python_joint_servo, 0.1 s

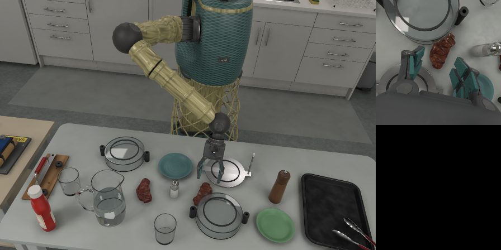R joints 112 34 49 103 78 58 94, 819 -189 89, 34 -14 -93, -38 -92 0, 70. Torso joints 568. Base. Camera 1621 -478 1071, -74 16 -65, 16 99 7
arm.servo_j([1.960, 0.601, 0.847, 1.802, 1.363, 1.015, 1.642])
arm.gripper.move(0.070)
torso.move(0.568)
base.move(0.000, 0.000, 0.000)

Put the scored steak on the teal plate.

arm.servo_j([1.922, 0.603, 0.873, 1.725, 1.511, 1.016, 1.502])
arm.gripper.move(0.067)
